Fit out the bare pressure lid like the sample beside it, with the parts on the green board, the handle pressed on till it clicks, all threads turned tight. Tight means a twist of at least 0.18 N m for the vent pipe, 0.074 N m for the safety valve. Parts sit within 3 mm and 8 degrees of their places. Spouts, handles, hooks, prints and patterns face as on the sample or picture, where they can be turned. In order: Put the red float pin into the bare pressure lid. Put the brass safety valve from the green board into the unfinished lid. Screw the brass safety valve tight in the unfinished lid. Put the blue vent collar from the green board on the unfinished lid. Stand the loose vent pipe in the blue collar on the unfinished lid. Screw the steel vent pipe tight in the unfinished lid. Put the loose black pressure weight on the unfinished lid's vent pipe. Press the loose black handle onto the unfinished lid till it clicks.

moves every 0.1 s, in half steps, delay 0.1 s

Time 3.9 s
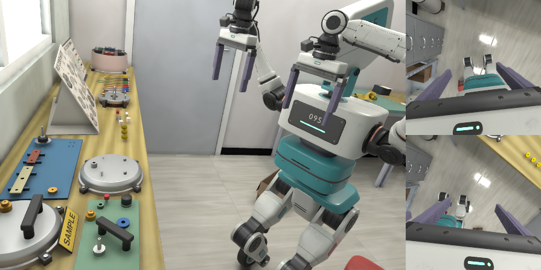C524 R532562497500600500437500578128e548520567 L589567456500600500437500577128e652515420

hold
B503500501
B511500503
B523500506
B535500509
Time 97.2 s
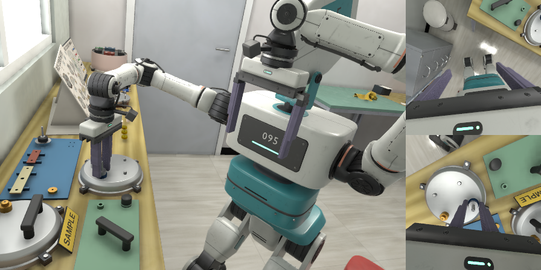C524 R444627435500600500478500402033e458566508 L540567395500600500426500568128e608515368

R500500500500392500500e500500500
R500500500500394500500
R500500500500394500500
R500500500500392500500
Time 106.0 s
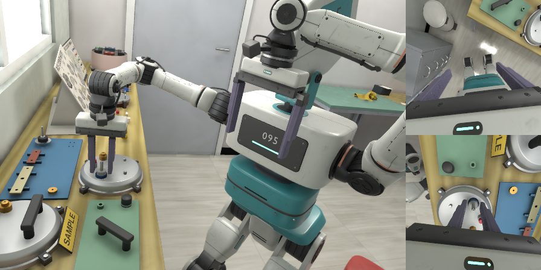C524 R444624435500600500401500488038e458564509 L540567395500600500426500568128e608515368

R516438487500474500506
R531450475500466500500
R544472465500464500500
R551500460502462499500e499482464
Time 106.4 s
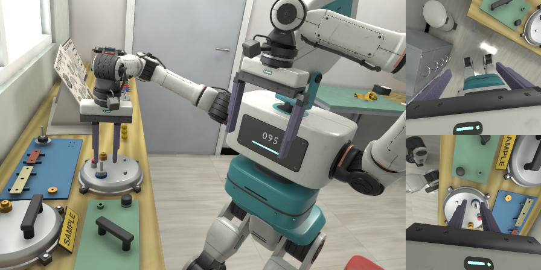C524 R449613431500600500405500468038e458560505 L540567395500600500426500568128e608515368

R552520458500462500500
R550530459500462500500
R548534459500462500500
R544534463499466498500
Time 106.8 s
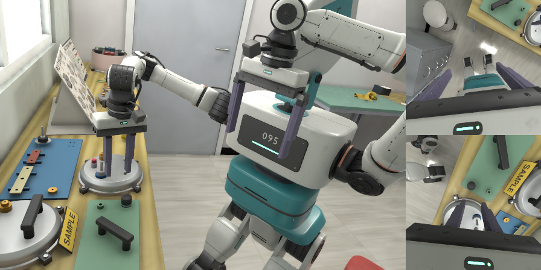C524 R460617422499600500418500442044e457558497 L540566395500600500426500568128e608515368

R538534470499470498500
R527530481500478500500
R513522489498486501500
R505512496
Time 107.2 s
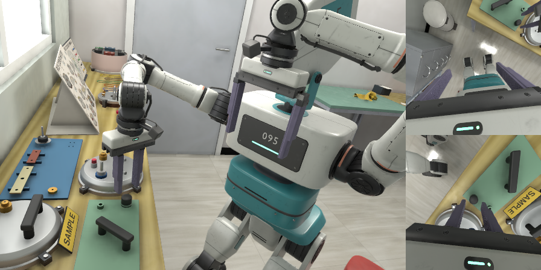C524 R467624416500600501431500427044e457559491 L540567395500600500426500568128e608515368

hold
R500500500
hold
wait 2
R500512500
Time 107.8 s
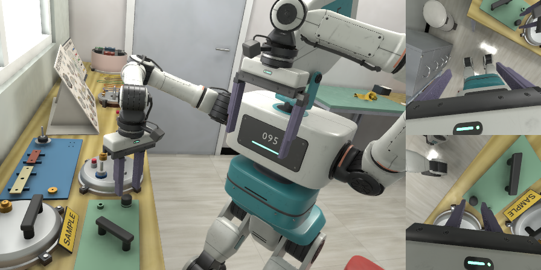C524 R467625416500600500432500426044e456560490 L540567395500600500426500568128e608515368

R500526500
R500536500
R500540500
R500534500
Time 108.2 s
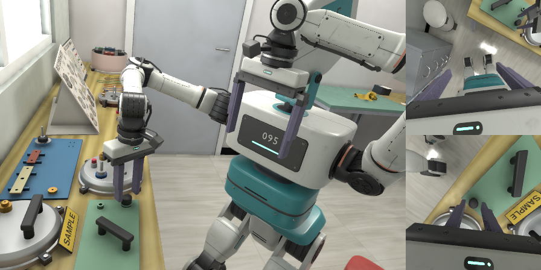C524 R467631416500600500432500426044e456562490 L540567395500600500426500568128e608515368

R498524501
R500512500
hold
hold
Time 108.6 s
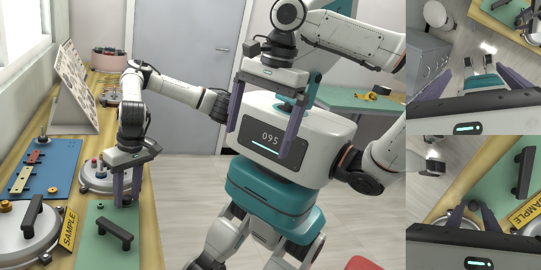C524 R467636416500600500432500426044e455564490 L540567395500600500426500568128e608515368

R500500500500500500481
hold
hold
hold
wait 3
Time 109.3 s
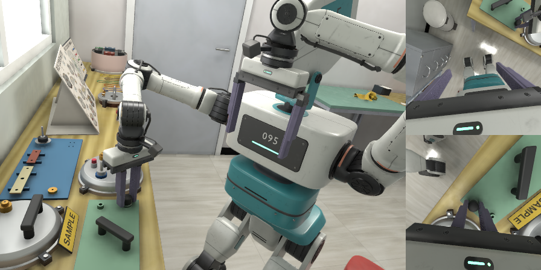C524 R467636416500600500432500426029e455564490 L540567395500600500426500568128e608515368

R500498500500500500496
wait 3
R496484501
R493466505500498500500e505480507
R479448517500488500500
R462436530500478500500
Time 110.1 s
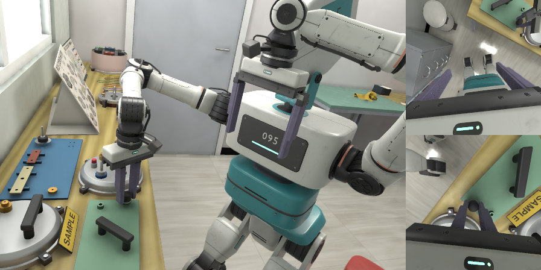C524 R467632416500600500433500426029e456562491 L540567395500600500426500568128e608515368

R450434541502470499500
R443436546502466499500
R441442547500464500500
R441450547500466500500
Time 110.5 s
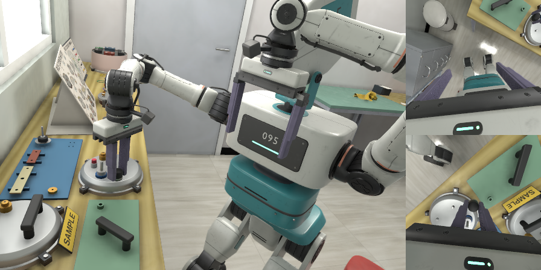C524 R457618425501600500450500414029e457560499 L540567395500600500426500568128e608515368

R446466543501470502500
R456484535501476502500
R474504521501484502500
R488516509500492500500
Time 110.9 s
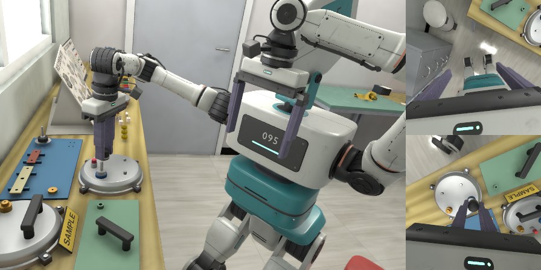C524 R445610434500600500470500405029e458561506 L540567395500600500426500568128e608515368

R497514503500496500500
hold
R500500500
hold
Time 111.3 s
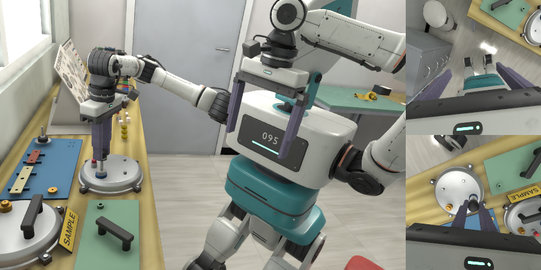C524 R444613435500600500474500403029e458563507 L540566395500600500426500568128e608515368

hold
R500504500
R500510500
R500514500
R500518500
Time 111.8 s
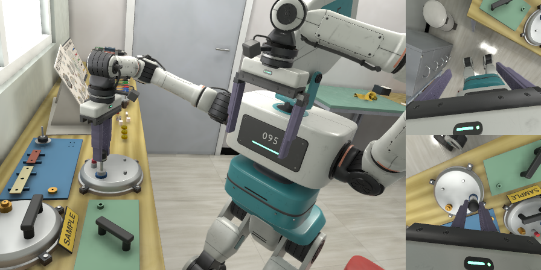C524 R444614435500600500474500403029e458563507 L540567395500600500426500568128e608515368

R502520499
R500518500
R500514500
R500512500
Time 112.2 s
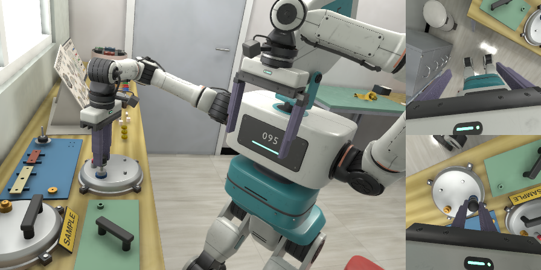C524 R444618435500600500474500403029e458564508 L540567395500600500426500568128e608515368

hold
R500502500
hold
hold
R500500500500500500513
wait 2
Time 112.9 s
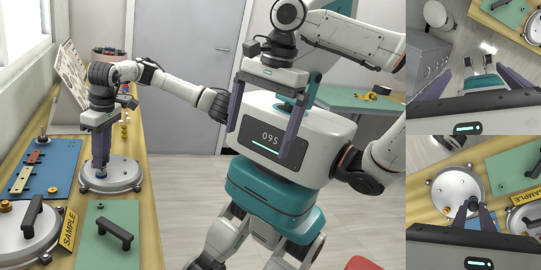C524 R444620435500600500474500403029e458565508 L540567395500600500426500568128e608515368

hold
hold
hold
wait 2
R500482500
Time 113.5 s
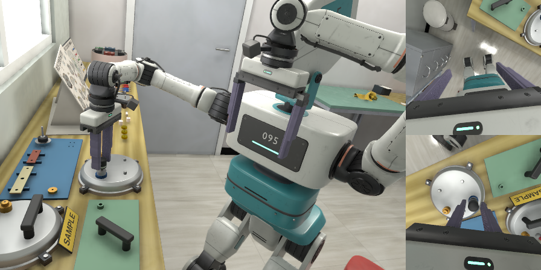C524 R444620435500600500474500403042e458565508 L540567395500600500426500568128e608515368

R502460495500500500495e503478490
R512444476501504502500
R521440455501508502500
R531462427500512500500
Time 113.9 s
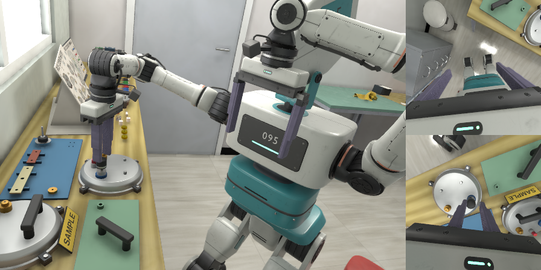C524 R446611432500600500472500404037e458561505 L540566395500600500426500568128e608515368

R542494410500514500500
R543520403500514500500
R543532403499512498500
R544536405499512498500
